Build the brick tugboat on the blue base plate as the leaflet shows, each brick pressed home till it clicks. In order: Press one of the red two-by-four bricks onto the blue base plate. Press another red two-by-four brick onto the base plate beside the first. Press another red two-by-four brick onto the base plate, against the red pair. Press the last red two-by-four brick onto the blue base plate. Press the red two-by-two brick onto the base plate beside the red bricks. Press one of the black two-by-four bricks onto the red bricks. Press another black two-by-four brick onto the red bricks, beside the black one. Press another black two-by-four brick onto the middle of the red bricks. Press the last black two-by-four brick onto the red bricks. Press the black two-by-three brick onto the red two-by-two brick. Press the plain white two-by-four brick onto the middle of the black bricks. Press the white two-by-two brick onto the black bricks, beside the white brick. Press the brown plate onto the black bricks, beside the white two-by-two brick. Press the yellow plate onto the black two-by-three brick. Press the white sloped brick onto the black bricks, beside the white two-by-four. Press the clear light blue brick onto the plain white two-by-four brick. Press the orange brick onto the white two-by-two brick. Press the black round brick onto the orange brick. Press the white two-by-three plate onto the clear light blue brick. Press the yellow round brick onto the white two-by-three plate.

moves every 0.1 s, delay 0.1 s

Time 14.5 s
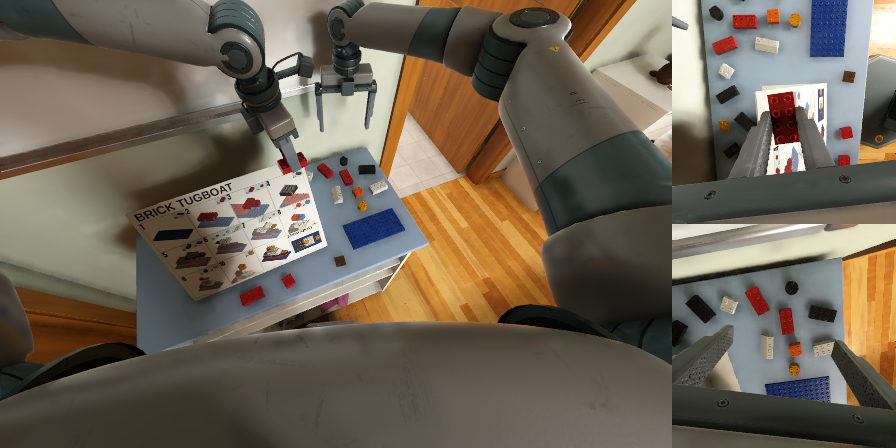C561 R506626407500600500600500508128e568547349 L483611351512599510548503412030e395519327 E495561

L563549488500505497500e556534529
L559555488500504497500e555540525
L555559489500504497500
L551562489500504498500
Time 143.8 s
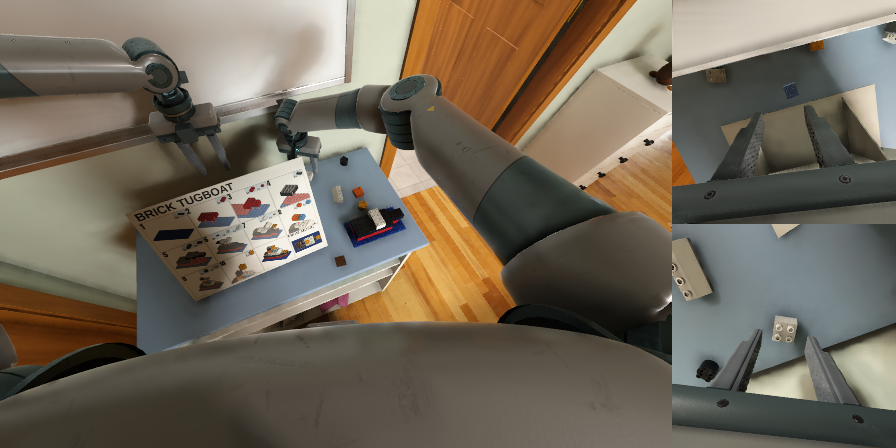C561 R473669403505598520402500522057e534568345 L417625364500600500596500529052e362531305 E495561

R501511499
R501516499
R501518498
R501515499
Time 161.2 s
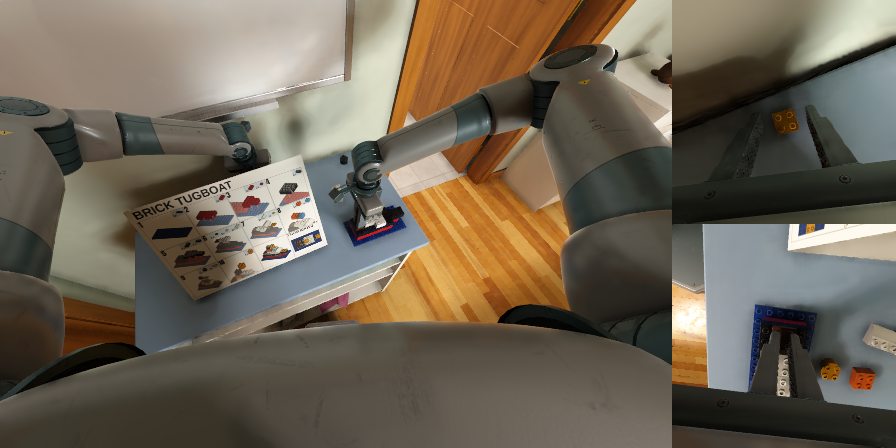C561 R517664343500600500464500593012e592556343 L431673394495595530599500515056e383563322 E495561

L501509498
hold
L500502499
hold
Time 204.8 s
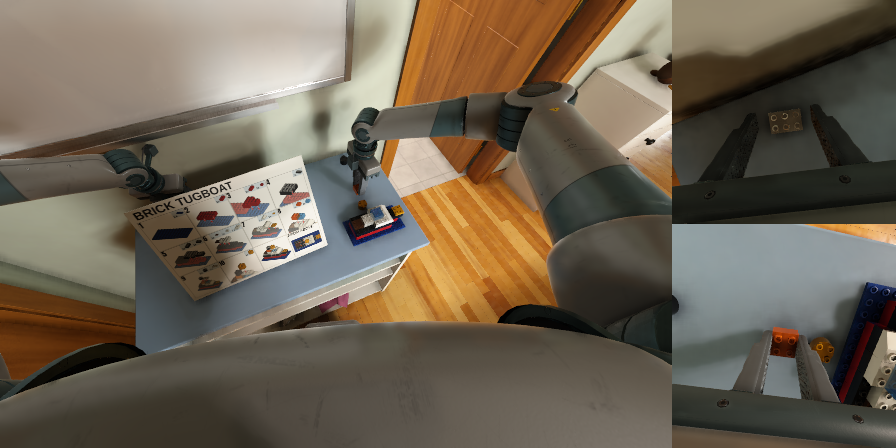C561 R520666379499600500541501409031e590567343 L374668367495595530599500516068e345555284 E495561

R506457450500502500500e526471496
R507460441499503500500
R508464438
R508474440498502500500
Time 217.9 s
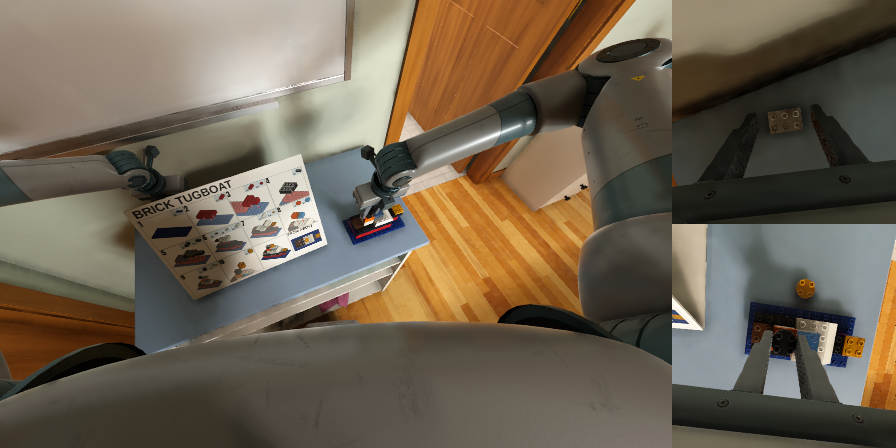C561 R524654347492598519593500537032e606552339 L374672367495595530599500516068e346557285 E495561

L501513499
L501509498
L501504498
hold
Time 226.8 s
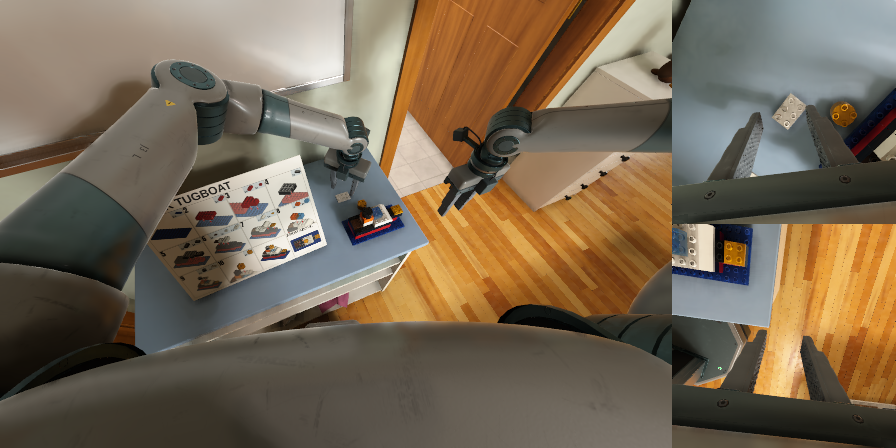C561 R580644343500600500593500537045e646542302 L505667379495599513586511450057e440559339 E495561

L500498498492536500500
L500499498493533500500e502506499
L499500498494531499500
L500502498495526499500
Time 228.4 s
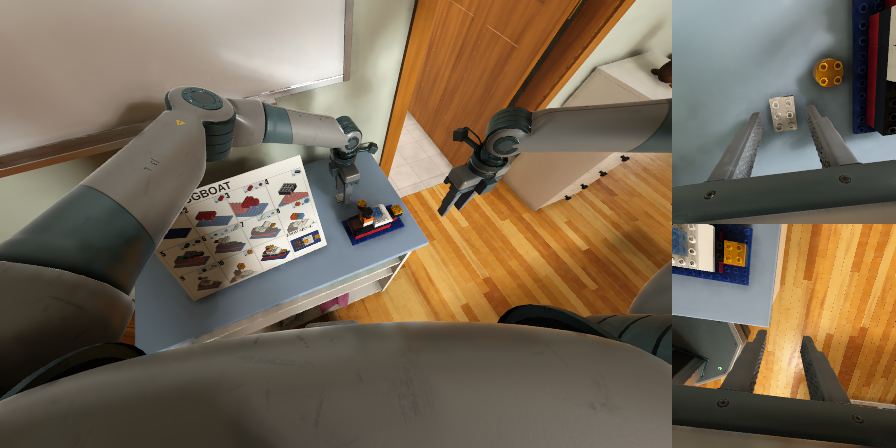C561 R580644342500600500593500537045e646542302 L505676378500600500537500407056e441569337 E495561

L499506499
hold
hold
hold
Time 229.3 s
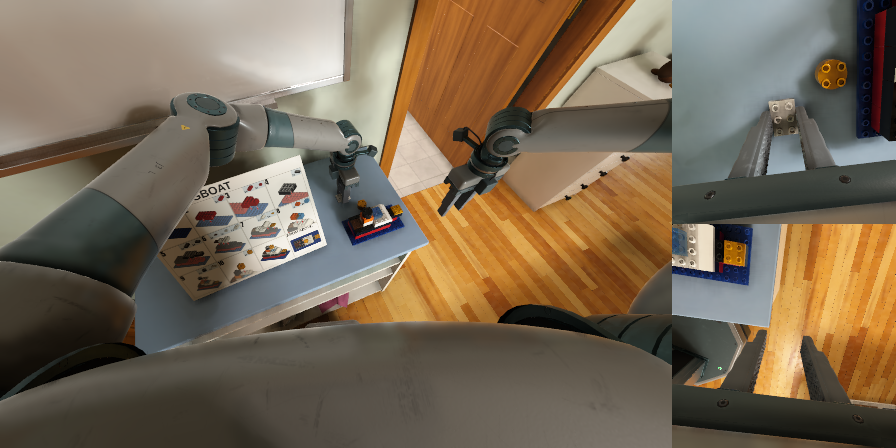C561 R580644343500600500593500537045e646542302 L505677378500600500537500407031e441570337 E495561

L499499499500500500490e505498500
Le505500500
hold
hold
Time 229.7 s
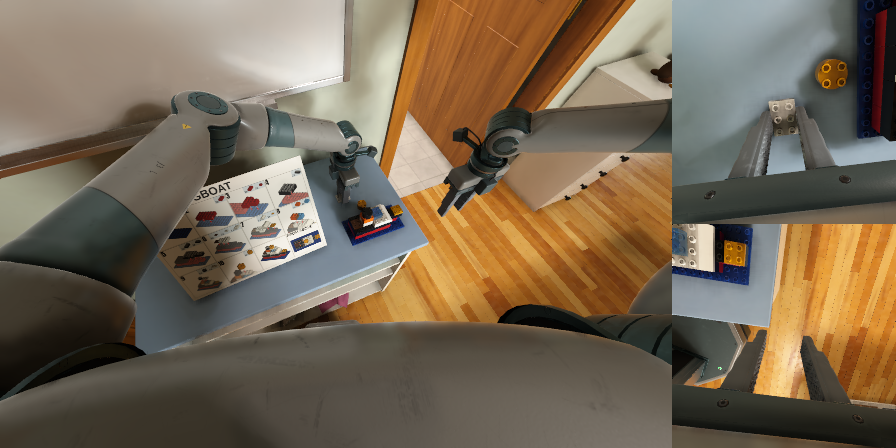C561 R580644343500600500593500537045e646542302 L505677378500600500537500407031e442569337 E495561

hold
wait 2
L500488498
L500476497
L502457496
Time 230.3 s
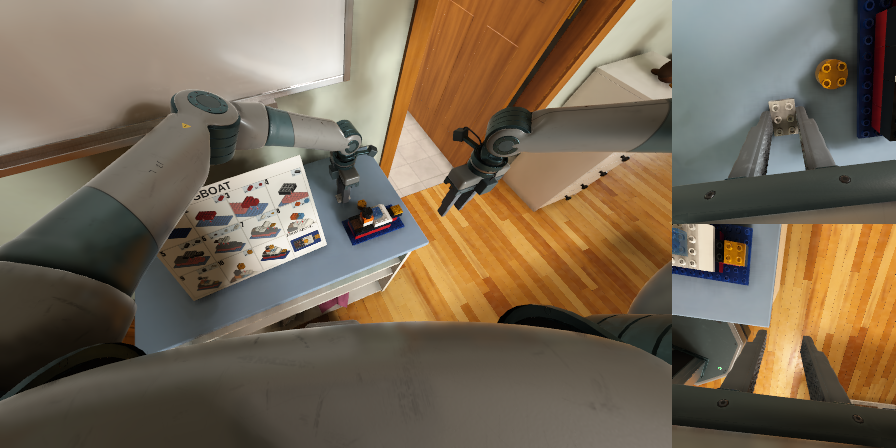C561 R580644342500600500593500537045e646542302 L505675378500600500537500407031e441567338 E495561

L505445493e492463505
L514435485
L523435475
R500499499 L537449461
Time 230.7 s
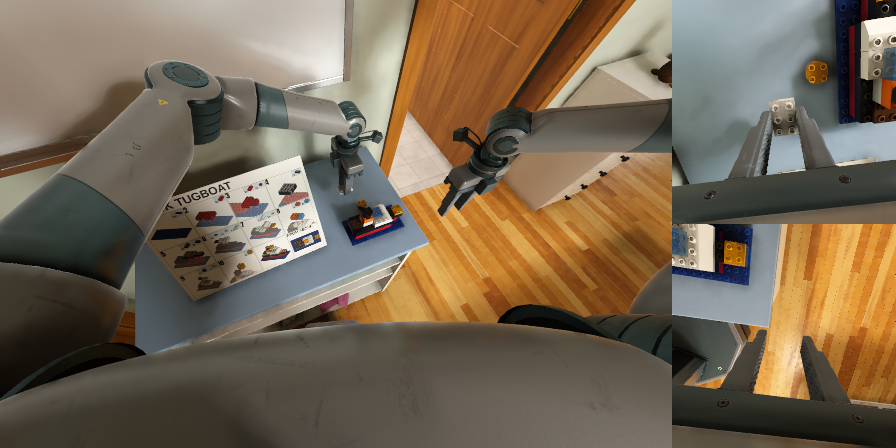C561 R580644342500600500593500537045e647542302 L508657375500600501537500407031e438553340 E495561

L547468451e530478500
L551486447
L547497451
L537505461
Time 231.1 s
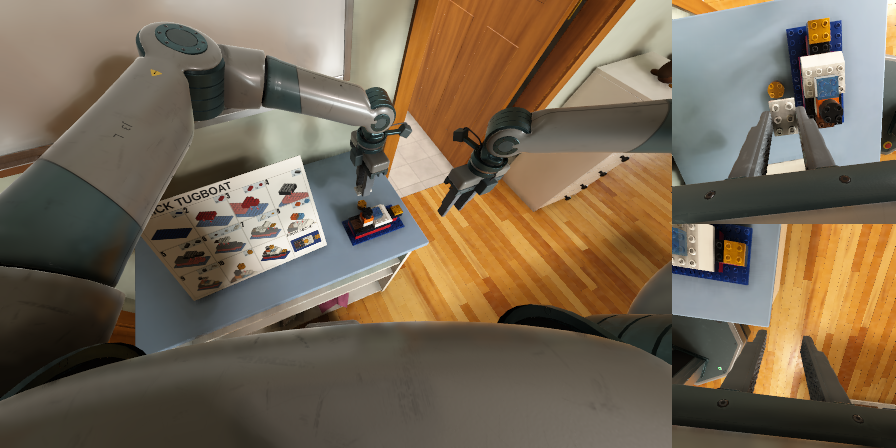C561 R580644343500600500593500537045e646542302 L526647357499600500537501407031e449547340 E495561

L525508473
L513507485
hold
hold
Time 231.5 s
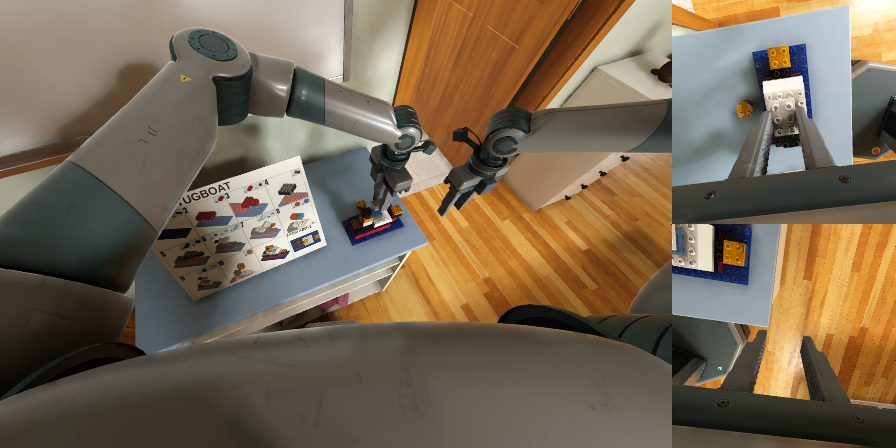C561 R580644343500600500593500537045e646542302 L532649351500600500537500407031e454550339 E495561

hold
hold
L499503499
L498508499
L498512499
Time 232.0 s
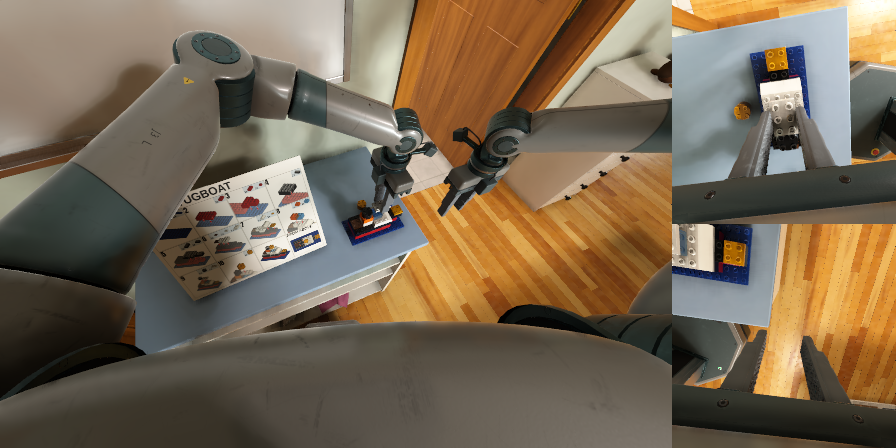C561 R580644343500600500593500537045e646542302 L532651351500600500537500407031e455551339 E495561

L498512499
L498510499e502505499
L498508499
L498506499
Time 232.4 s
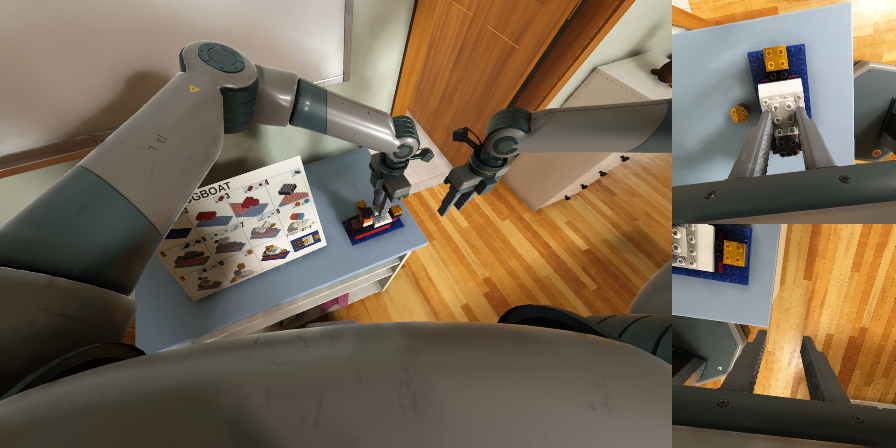C561 R580644343500600500593500537045e646542302 L532655351500600500537500407031e455553338 E495561

L498505499
L499506499
L499508499
L498511498
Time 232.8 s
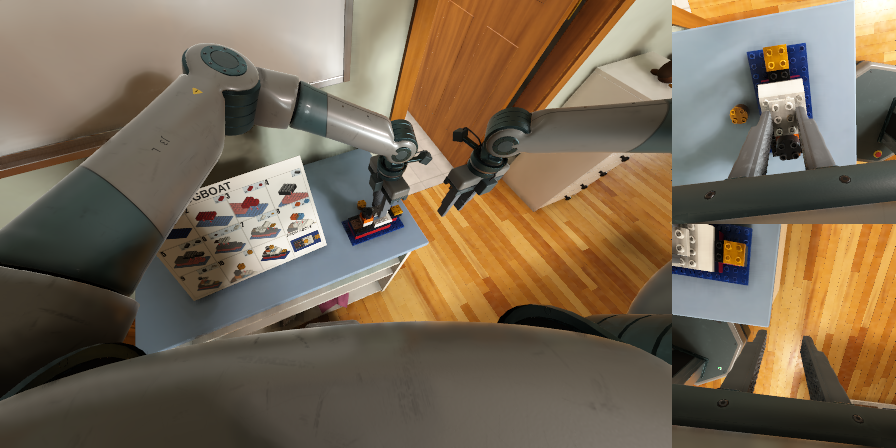C561 R580644343500600500593500537045e646542303 L532656351500600500537500407031e455554339 E495561

L498514498
hold
L498513498
hold
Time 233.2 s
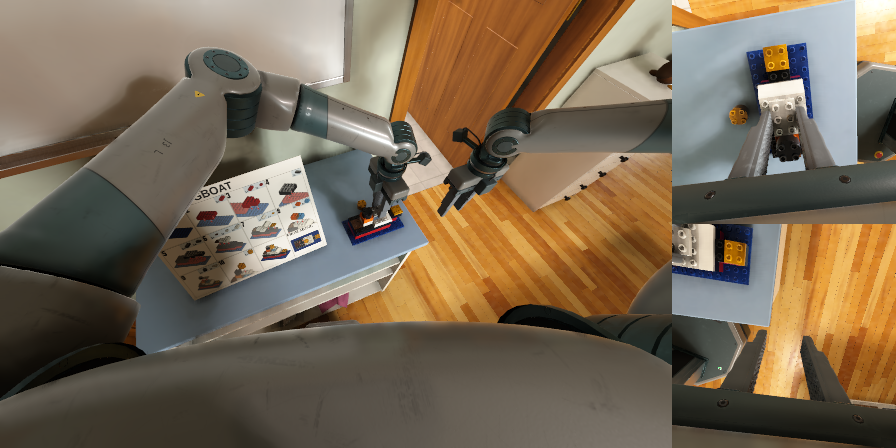C561 R580644343500600500593500537045e646542303 L532657352500600500537500407031e456555339 E495561

hold
L498506498
L499501499
L499500499
L499499499500500500514
hold
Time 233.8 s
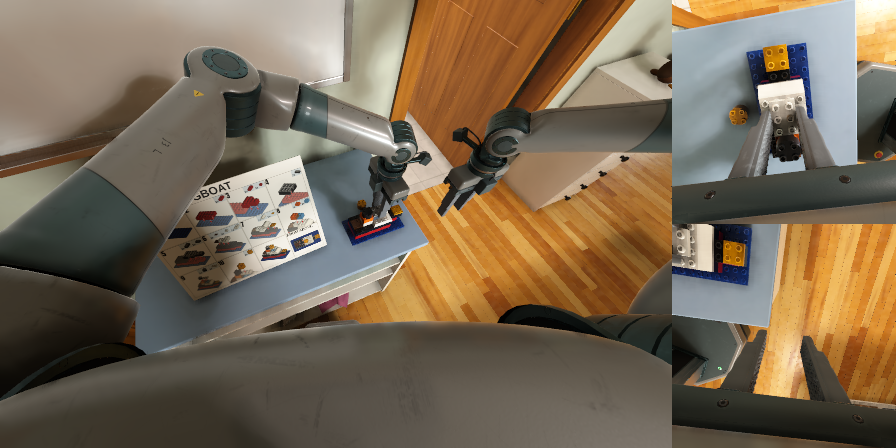C561 R580644343500600500593500537045e646542302 L532657351500600500537500407042e455554338 E495561

L499499498
hold
L499497498
L499489499500498500500
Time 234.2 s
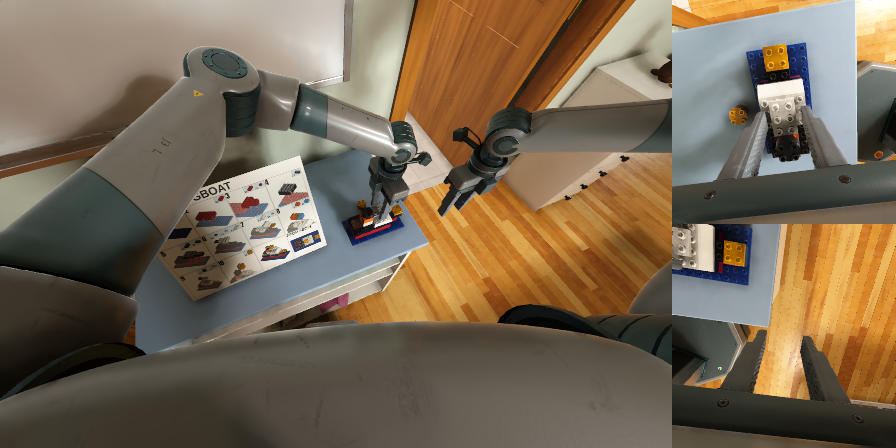C561 R580644343500600500593500537045e646542302 L532657351500600500537500407045e455554338 E495561

L498480501500496500511
L496475504500488500500e495483501
L494476508500478500500
L492483511500469500500
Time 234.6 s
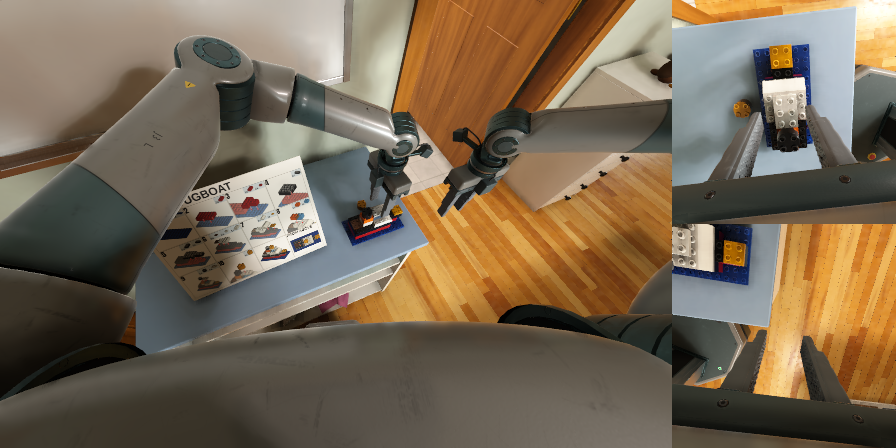C561 R580645343500600500593500537045e646543303 L531650353500600500552500415056e453550339 E495561

L490490514500463500500
L489495515500459500500e495499501
L489497516500458499500e494498501
L489498516500458499500
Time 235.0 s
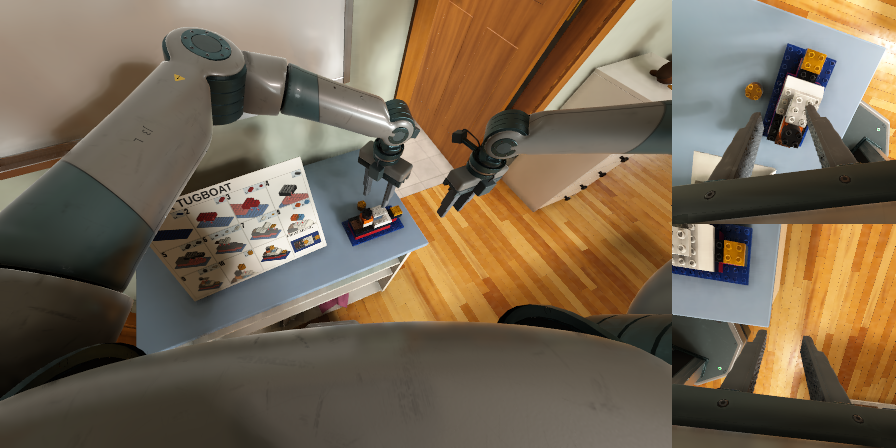C561 R580644343500600500593500537045e646542302 L528648357500600500582500443056e451548339 E495561

L489498516500458500500
L489500516500458500500
L490503516500459500500e499504500
L490512515500460500500e502509500
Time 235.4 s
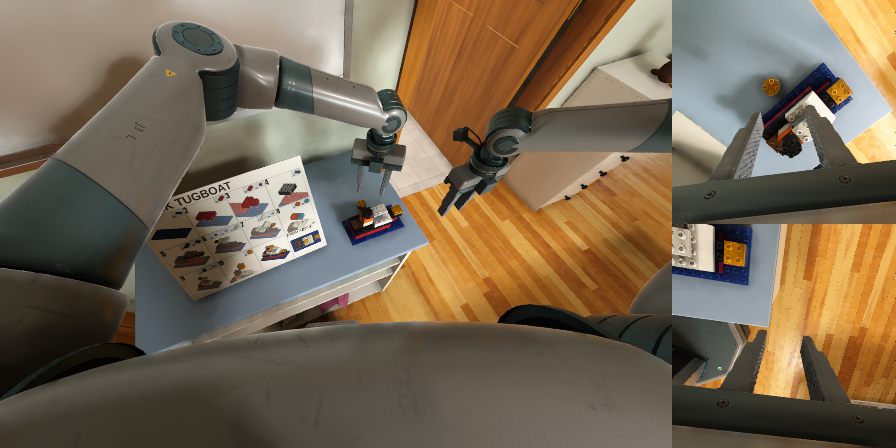C561 R580644343500600500593500537045e646542302 L524648364500600500600500496056e449548339 E495561

L490524514501463500500e502516499
R499499499 L492538510501471500500e505527498
L494545507501480500500e509534497
L497544503500489500500e509533495
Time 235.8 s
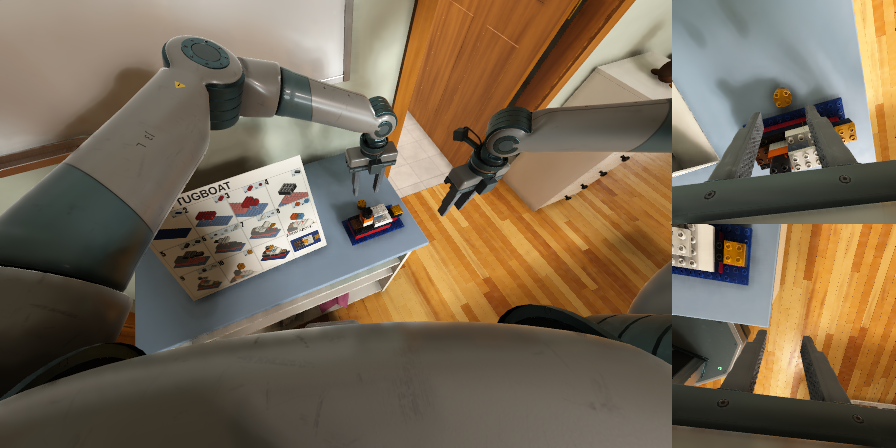C561 R580644343500600500593500537045e646542302 L522658368500600500596500528056e450555339 E495561

L499535501
L499520500501498500500
L499509499
hold
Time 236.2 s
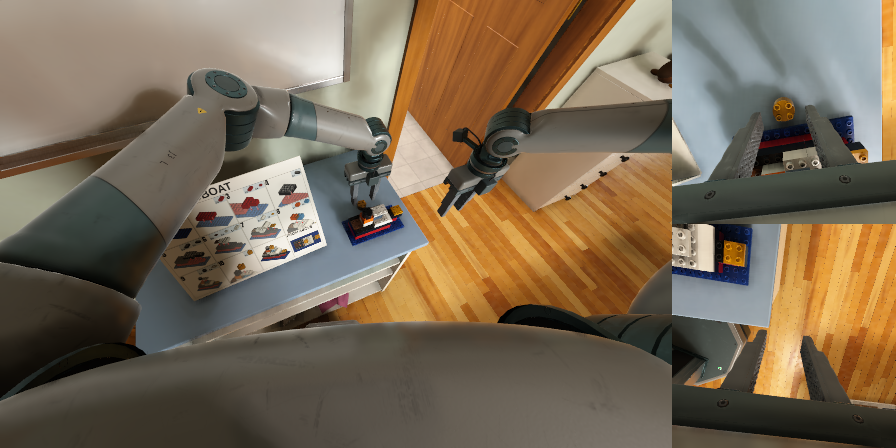C561 R580644343500600500593500537045e646542302 L522668368500600500595500532056e452562338 E495561

hold
hold
L499505499
L499511499
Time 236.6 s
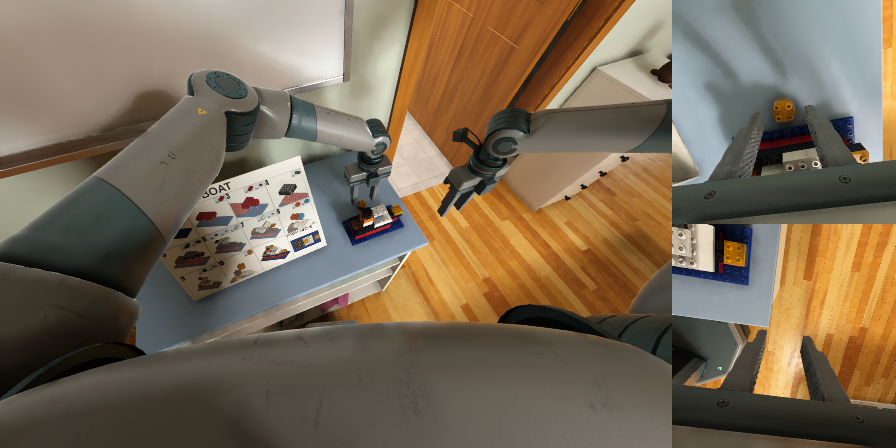C561 R580644343500600500593500537045e646542302 L522669368500600500595500532056e452562338 E495561

L499517499
L499518499
L499515500
L499511499
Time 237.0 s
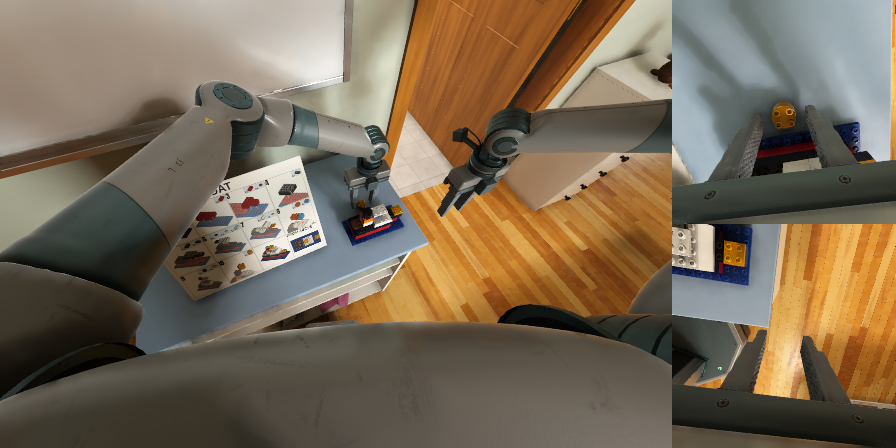C561 R580644343500600500593500537045e646542302 L522675368500600500595500532056e453567337 E495561

L499505499
hold
hold
L499499499500500500460
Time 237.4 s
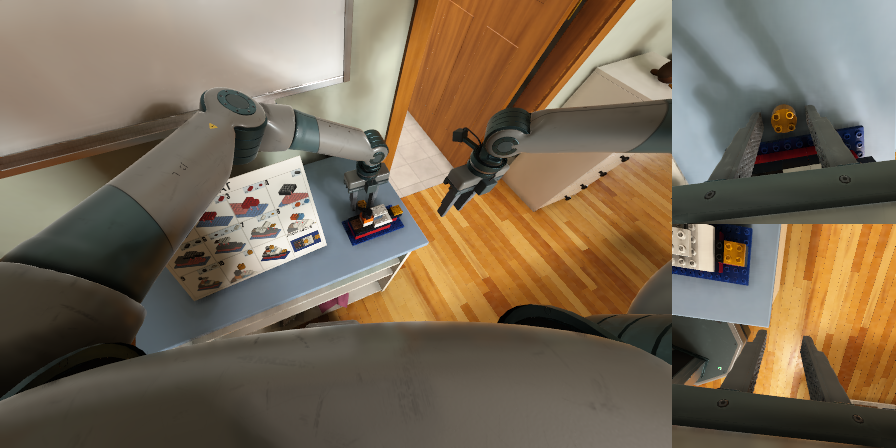C561 R580644343500600500593500537045e646542302 L522677368500600500595500532056e454568337 E495561

L499499499500500500460
L499499499500500500460
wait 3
L500490498
L500479498e498486503
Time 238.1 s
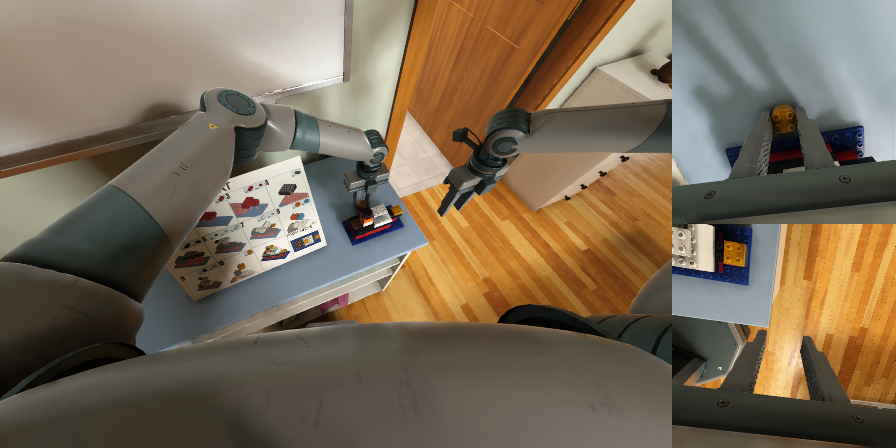C561 R580644343500600500593500537045e646542302 L522676368500600500595500532030e453568337 E495561

L500463499500502499500e496474506
L499451498499504499500
L500441496499508500500
L501438493499514500500
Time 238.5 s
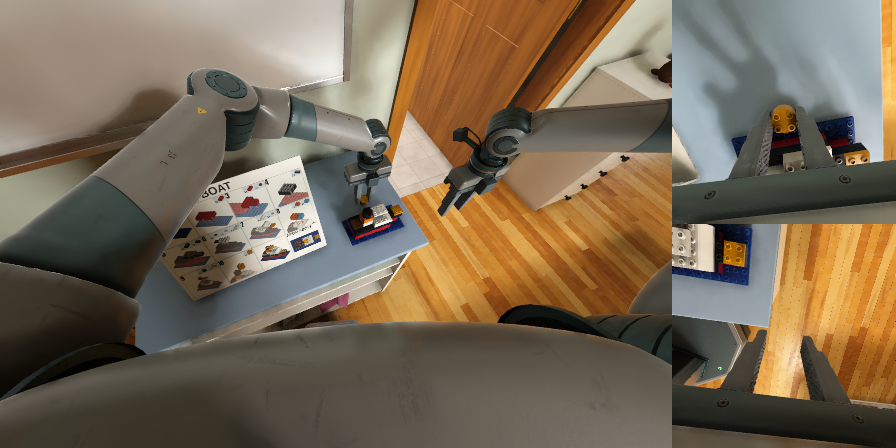C561 R580644343500600500593500537045e646542302 L522661368501600500596499528030e450556339 E495561

L504447489500522500500
L506460486500529500500e499474501
L506476484500534500500
L507488483500537500500
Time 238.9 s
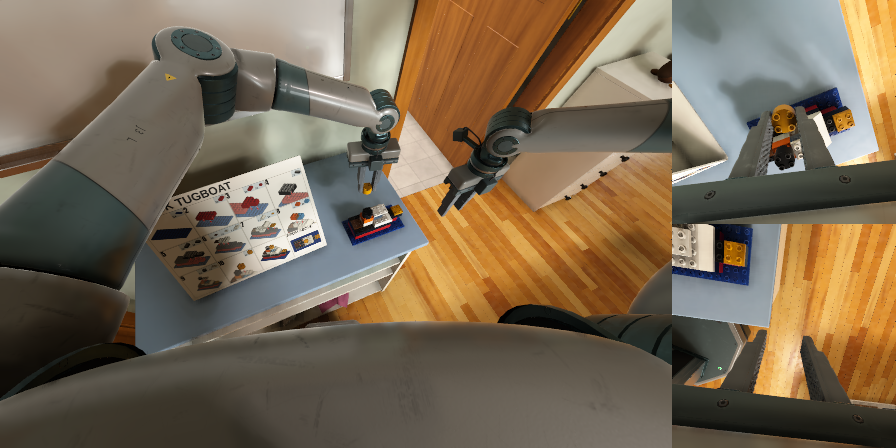C561 R580644343500600500593500537045e646542302 L524646364501600500600499497030e448546340 E495561

L507496483500539500500
L507499482500539500500
L507499483500539500500e507501500
L507499482500539500500
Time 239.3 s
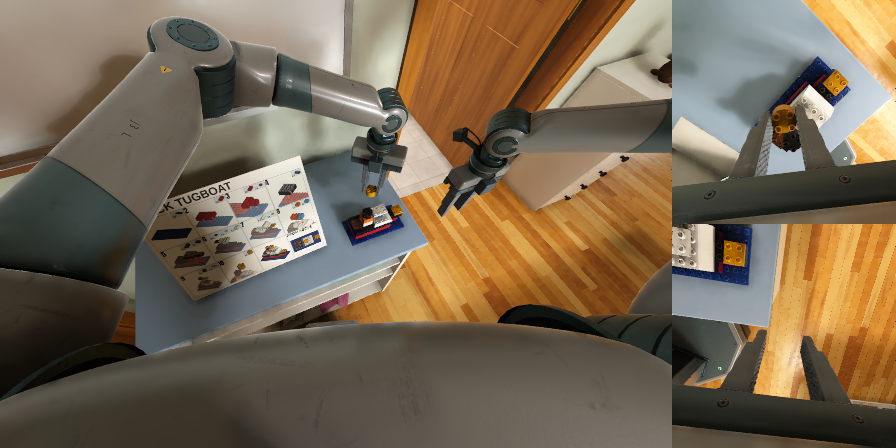C561 R580644343500600500593500537045e646542302 L527645358501600500588499453030e449546339 E495561

L508499483500539500500
L508500483500538500500
L507501484500535500500
L505503486500530500500
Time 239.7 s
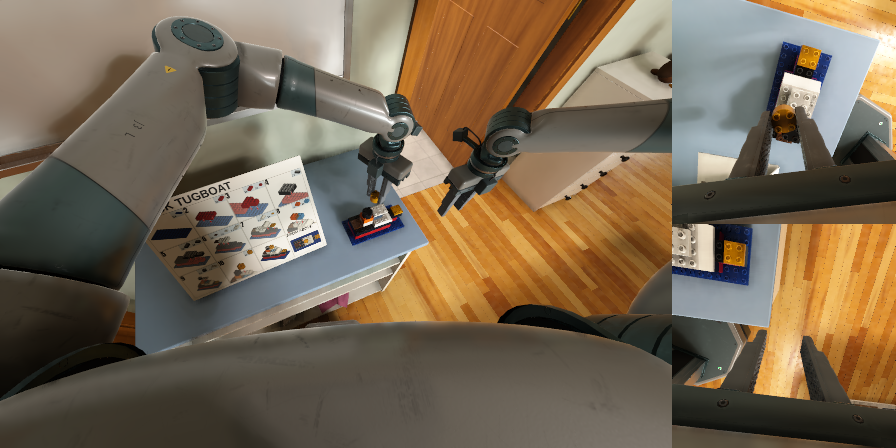C561 R580644343500600500593500537045e646542302 L529645353500600500558500419030e451547339 E495561

L504506489500523500500e507504499
L502507492500516500500
L501506495
hold
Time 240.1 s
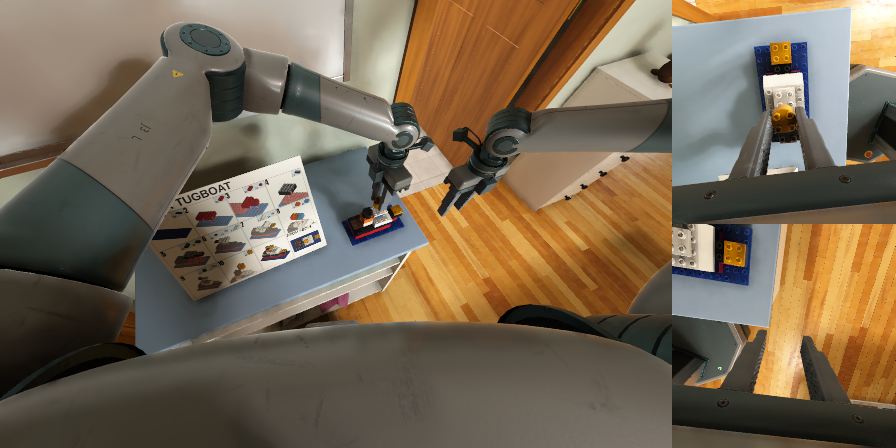C561 R580644343500600500593500537045e646542302 L531648350500600500538500408030e452548339 E495561

L499500499500501500500
L499499499
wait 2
L499501499501500500500
L499503499
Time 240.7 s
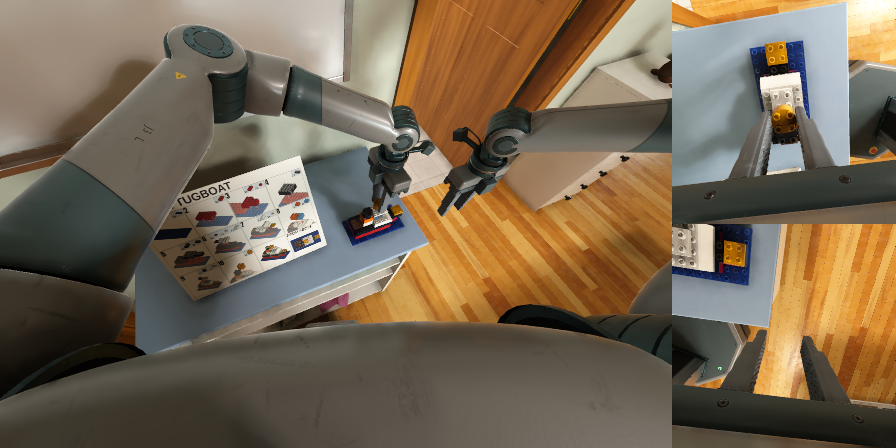C561 R580644343500600500593500537045e646542302 L531648350500600500537500407030e453548339 E495561

L499506499
L499508498
L498509498
L497508498
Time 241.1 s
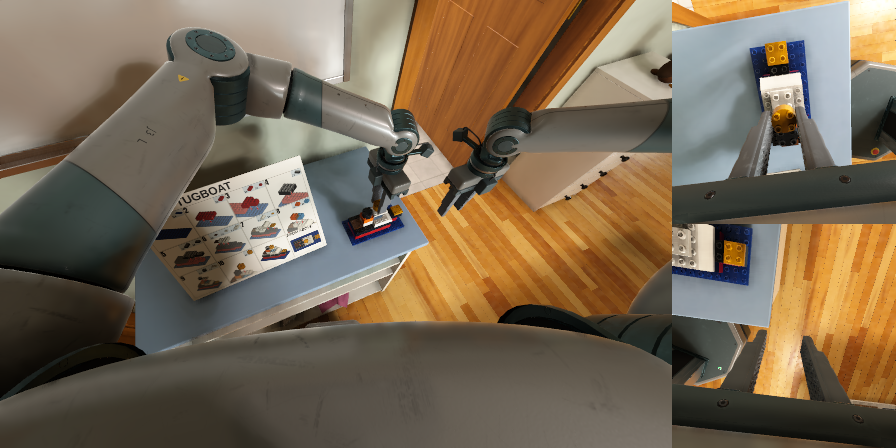C561 R580644343500600500593500537045e646542302 L531651350500600500537500407030e453550339 E495561

L498506499
L498505499
L499506499
L499508499
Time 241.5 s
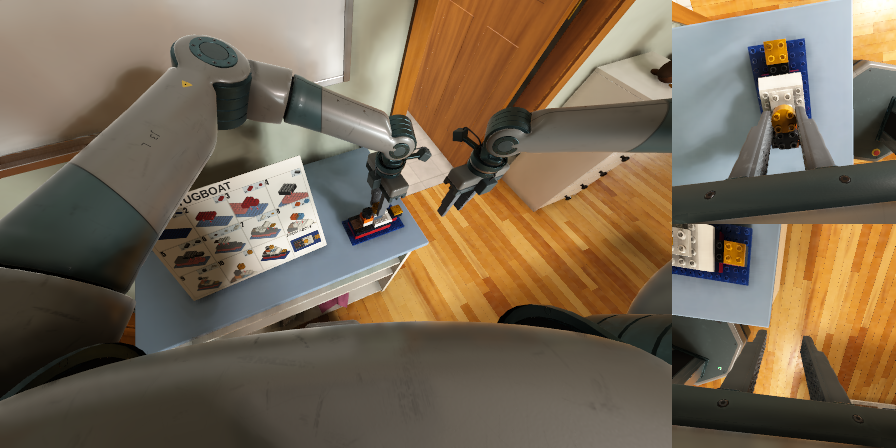C561 R580644343500600500593500537045e646542302 L530653350500600500537500407030e453552339 E495561

L499511499
L499514499
L499512499
hold
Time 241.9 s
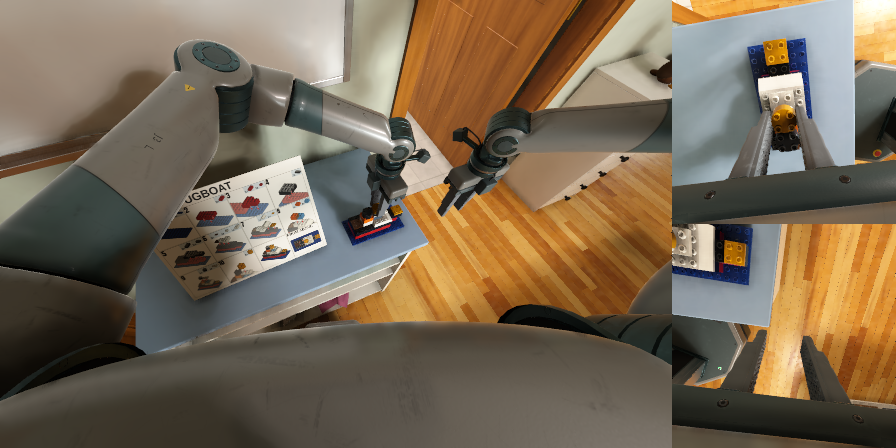C561 R580644343500600500593500537045e646542303 L531654351500600500537500407030e454553340 E495561

hold
L499506499
L499501499
L499500499
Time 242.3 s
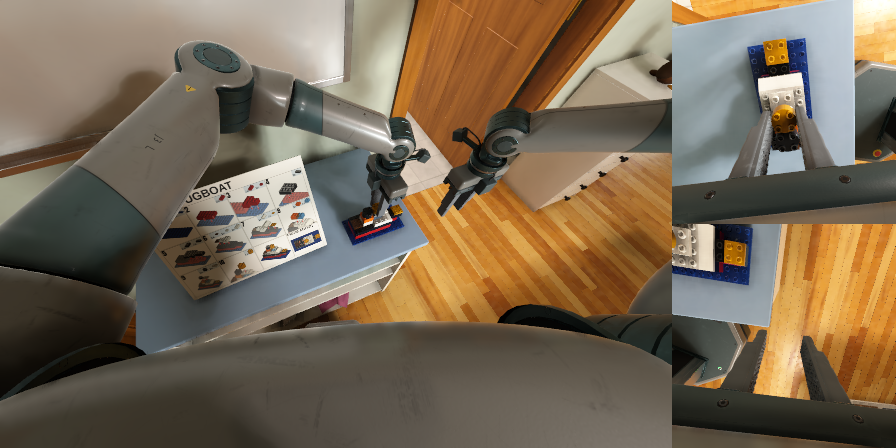C561 R580644343500600500593500537045e646542303 L530654350500600500537500407030e453553339 E495561

L499499499500500500515
hold
L499499498
L499499498
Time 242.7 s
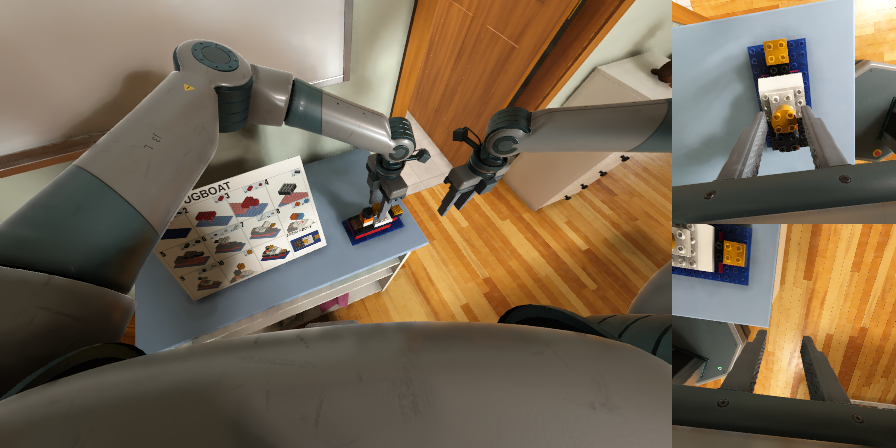C561 R580644343500600500593500537045e646542302 L530654350500600500537500407045e453552339 E495561

L499497498
L499489499
L497479498e498484501
L488467494
L475458488500500500540
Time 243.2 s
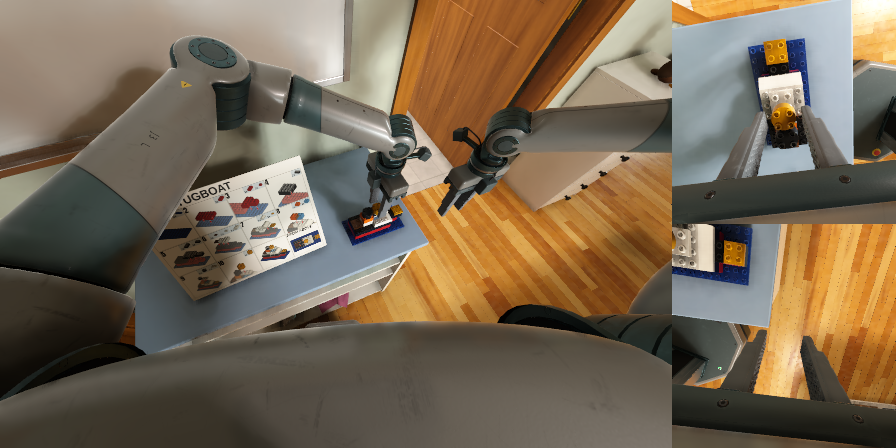C561 R580644343500600500593500537045e646542302 L530650350500600500537500407045e451548339 E495561

L460453482500500500540
L450453477500500500533
L447458476e447466497
L451464477499500500500e452469494
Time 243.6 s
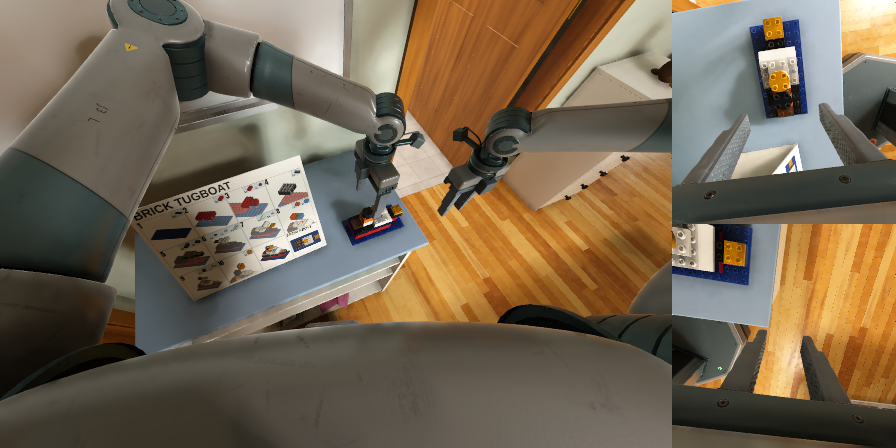C561 R580644343500600500593500537045e646542302 L517634344500600501537501407089e435535339 E495561

L461476481
L471487485
L483495491
hold
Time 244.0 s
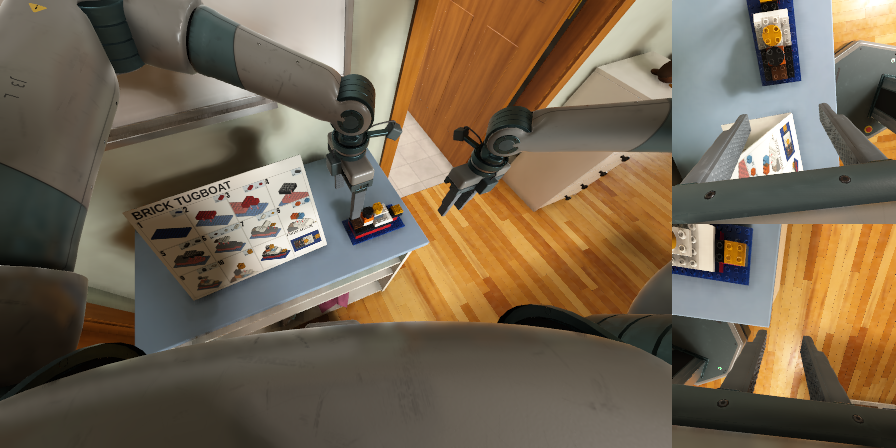C561 R580643343500600500593500537045e647542302 L504626338501600501537500407089e424528338 E495561

L497499498
hold
hold
hold
